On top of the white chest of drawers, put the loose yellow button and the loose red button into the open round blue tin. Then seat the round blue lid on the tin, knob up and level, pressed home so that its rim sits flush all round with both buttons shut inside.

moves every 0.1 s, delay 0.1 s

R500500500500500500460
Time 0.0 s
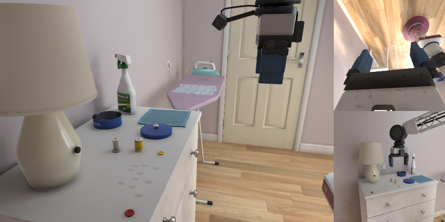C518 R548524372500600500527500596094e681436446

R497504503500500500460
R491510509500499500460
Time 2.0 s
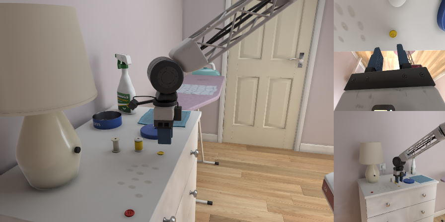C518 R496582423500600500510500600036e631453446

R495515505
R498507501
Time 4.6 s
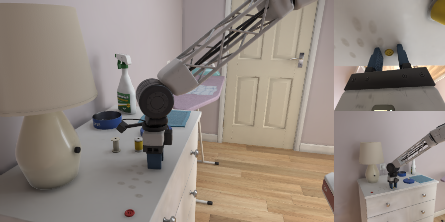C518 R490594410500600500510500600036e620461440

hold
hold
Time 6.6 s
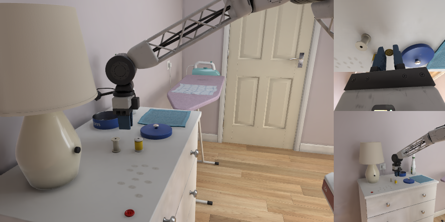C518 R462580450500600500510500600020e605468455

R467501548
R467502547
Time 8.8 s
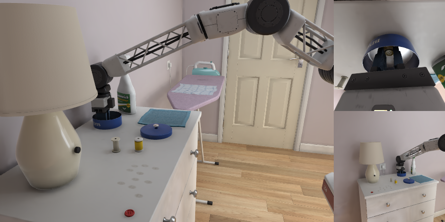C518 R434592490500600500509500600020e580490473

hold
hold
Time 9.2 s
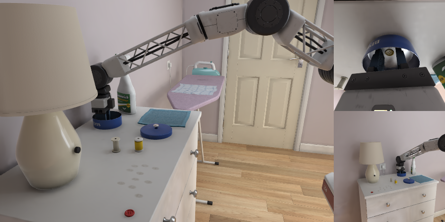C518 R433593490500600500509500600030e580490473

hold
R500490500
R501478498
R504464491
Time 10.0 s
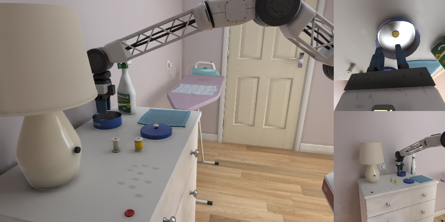C518 R437576482500600500510500600034e587482469

R524500449
R524504448
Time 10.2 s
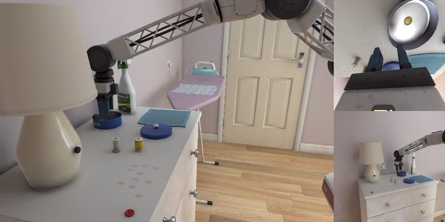C518 R442574472500600500510500600037e592477464

R524504449
R524504448
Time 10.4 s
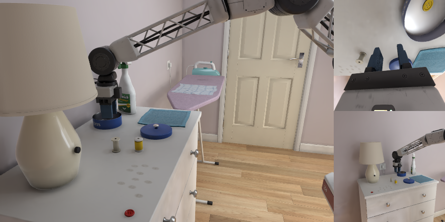C518 R448575461500600500510500600037e596474460

R523505448
R522504448
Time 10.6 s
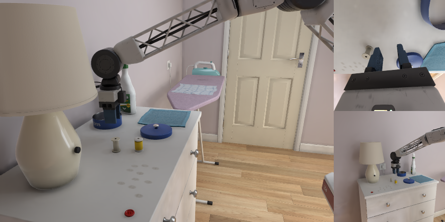C518 R453576450500600500510500600037e600471455

R520504447
R519504446
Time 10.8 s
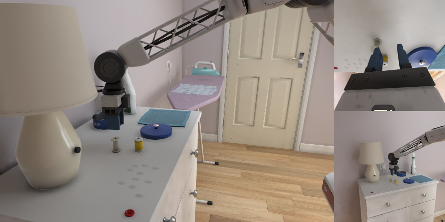C518 R458577439500600500510500600037e603469450

R518504447
R517505447
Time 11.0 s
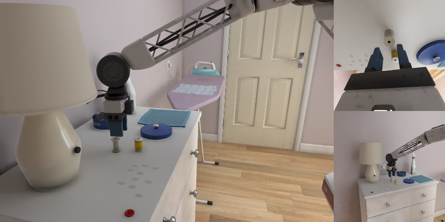C518 R462578427500600500510500600037e606468446

R515504445
R514503444
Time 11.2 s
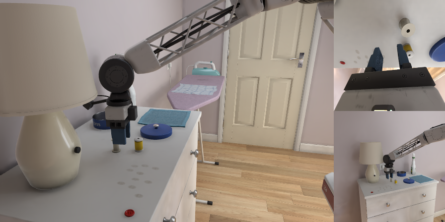C518 R466579416500600500510500600037e607467441

R513504445
R511504445
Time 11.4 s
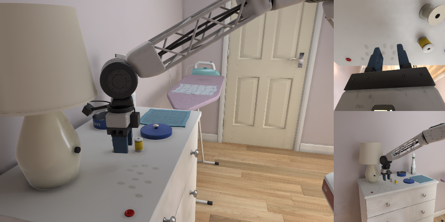C518 R469580404500600500510500600037e609467437

R511504445
R511504444
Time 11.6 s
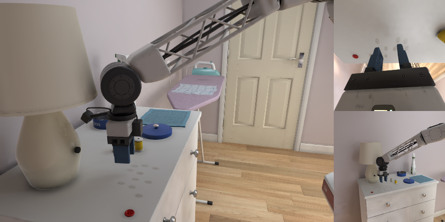C518 R472581392500600500510500600037e609468432

R511505445
R510508448
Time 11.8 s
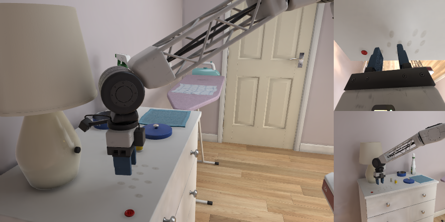C518 R474581380500600500510500600037e610468427

R509511453
R507514466
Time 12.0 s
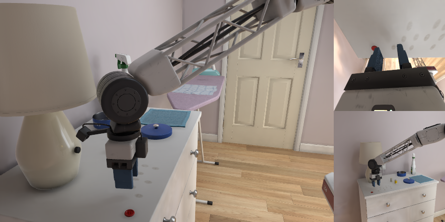C518 R477583369500600500510500600037e610470422

R504514480
R501509492
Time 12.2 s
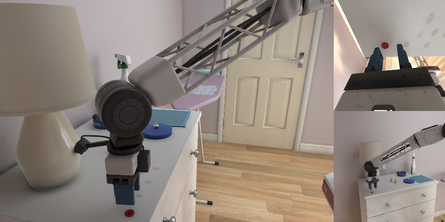C518 R478586361500600500510500600037e609471418

hold
R500500500
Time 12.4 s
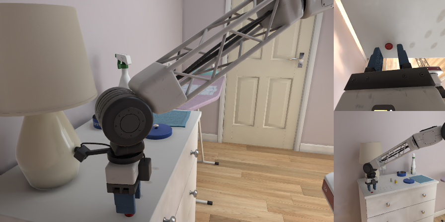C518 R479588359500600500510500600037e609472417

hold
R500501500
R500506500
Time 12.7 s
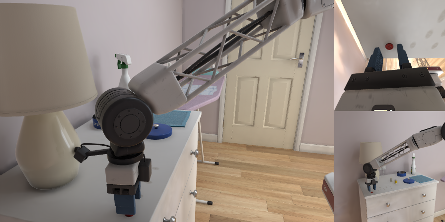C518 R479588359500600500510500600037e609472416

R500512500
R500514500
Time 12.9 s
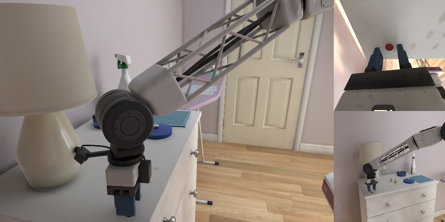C518 R479590359500600500510500600037e608473416

R500512500
R500508500
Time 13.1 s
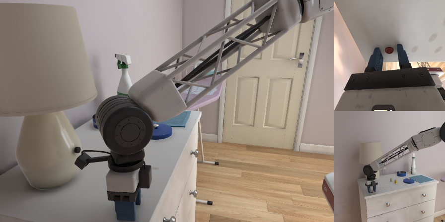C518 R479593359500600500510500600037e607474416

hold
R500501500500500500463
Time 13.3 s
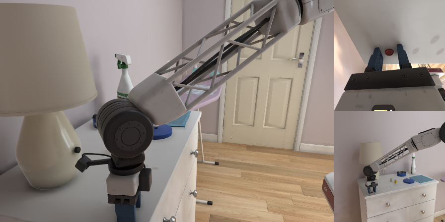C518 R479594359500600500510500600037e607474416

hold
hold
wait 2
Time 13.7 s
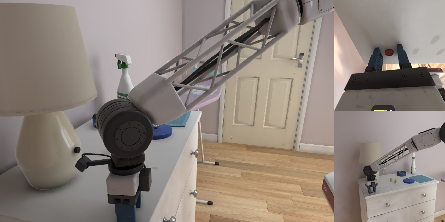C518 R479594359500600500509500600035e607474416

hold
hold
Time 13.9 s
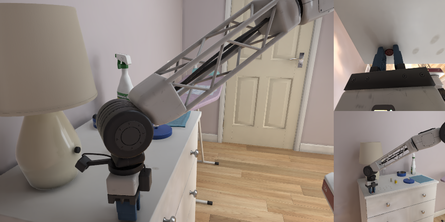C518 R479594359500600500510500600020e607474416

hold
R500491501
R500481503
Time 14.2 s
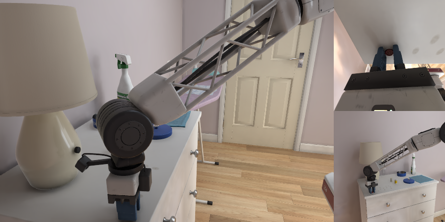C518 R479594359500600500509500600020e607474416

R498470513
R496469525
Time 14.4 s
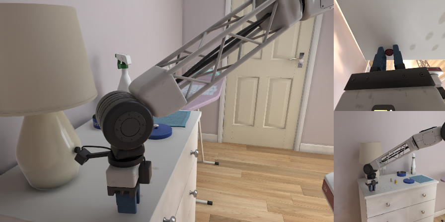C518 R479588360500600500509500600020e608473417

R494474539
R493485548
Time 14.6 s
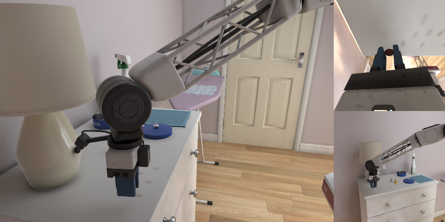C518 R478582367500600500509500600020e610470420

R493495552
R493498553
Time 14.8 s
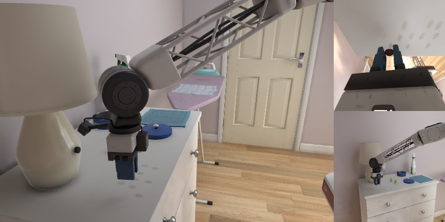C518 R476580377500600500509500600020e611468424

R493500554
R492501553
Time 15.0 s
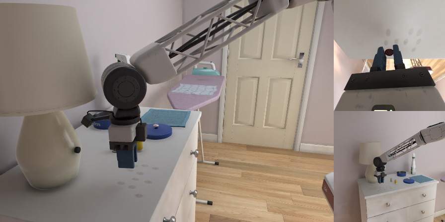C518 R474579389500600500509500600020e611467429

R491502553
R491501553
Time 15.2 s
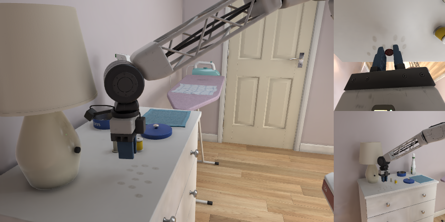C518 R472580400500600500509500600020e611466434

R490501553
R488501552
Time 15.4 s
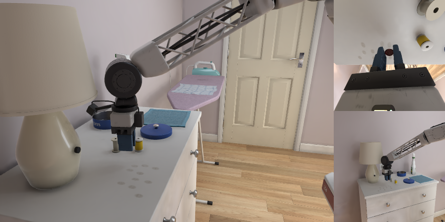C518 R470580411500600500509500600020e611466439

R487501552
R486500552
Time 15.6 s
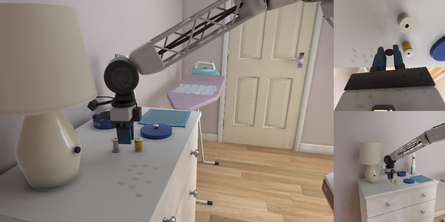C518 R467580422500600500509500600020e609466443

R484501551
R483501551
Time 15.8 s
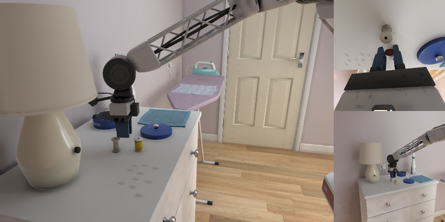C518 R464580433500600500509500600020e607467447

R482501550
R482500550
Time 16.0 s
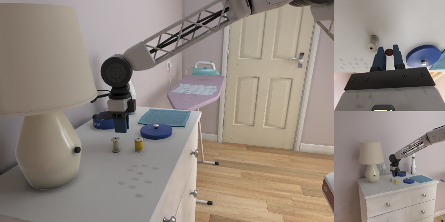C518 R460580444500600500509500600020e605469452

R481501550
R480501550
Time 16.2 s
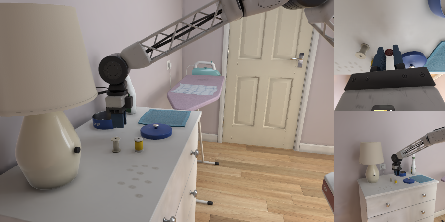C518 R456580455500600500509500600020e602471456

R479501549
R479501549
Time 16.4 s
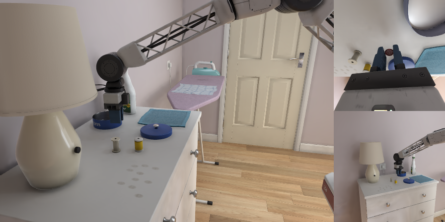C518 R452581466500600500510500600020e598473461

R480500547
R482501543
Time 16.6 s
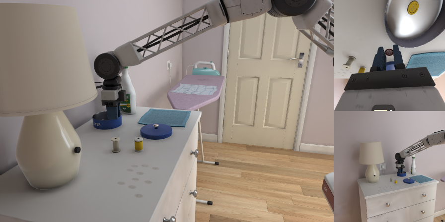C518 R447581476500600500510500600020e595476465

R486501534
R490500523
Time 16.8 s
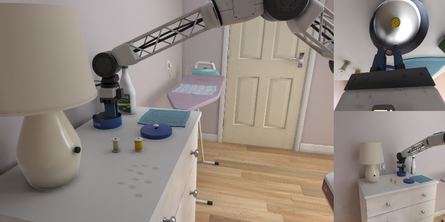C518 R443581484500600500509500600020e591479469

R495500512
hold
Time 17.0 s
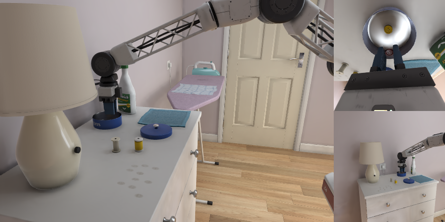C518 R442581489500600500510500600020e589481472

R500500500
hold
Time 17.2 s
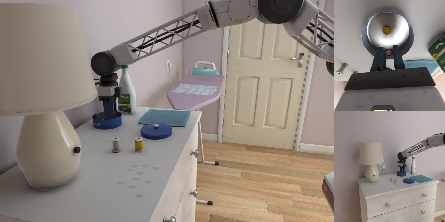C518 R442581489500600500510500600020e589481472

R500501500
R500507499
R500514499
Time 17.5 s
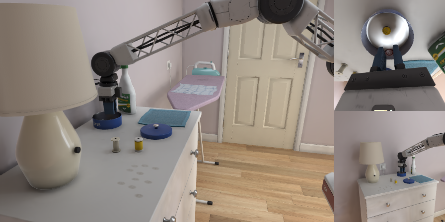C518 R442581489500600500510500600020e589481472

R500521500
R500523500
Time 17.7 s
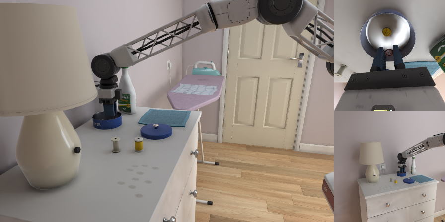C518 R442584489500600500509500600020e588482472

R500520500
R500514500500500500510
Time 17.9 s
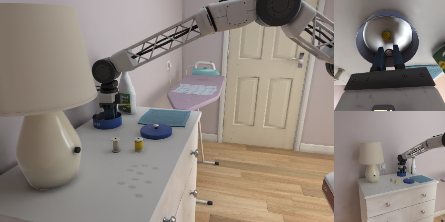C518 R442589489500600500509500600020e587484472

R500507500
hold
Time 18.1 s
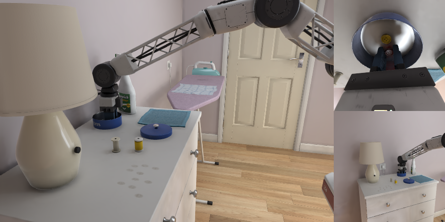C518 R442592489500600500509500600020e586485472

R500500500
hold
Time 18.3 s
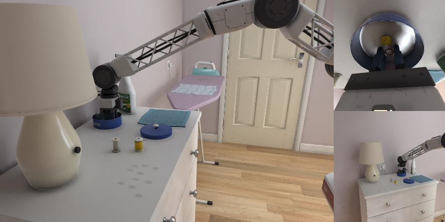C518 R442593489500600500509500600030e586485472

hold
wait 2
R500491500
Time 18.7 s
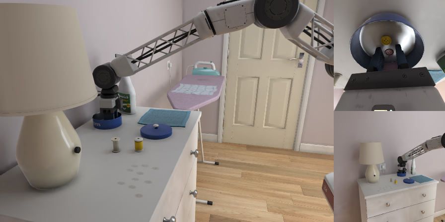C518 R442593489500600500510500600030e586485472

R500480500
R501466499
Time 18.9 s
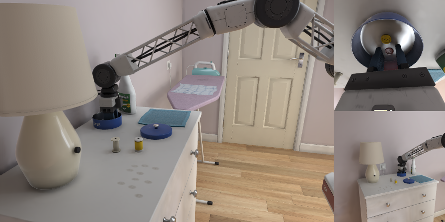C518 R442590489500600500509500600030e586485472

R505459497500500500510
R515456493
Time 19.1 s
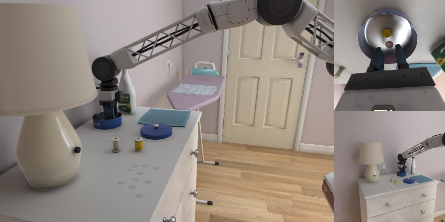C518 R442583489500600500509500600030e588482472

R527464487
R537480482e533468490
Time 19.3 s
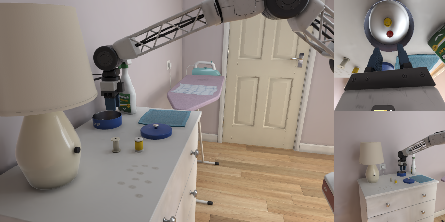C518 R446574487500600500509500600040e593478471

R543495479
R546506478
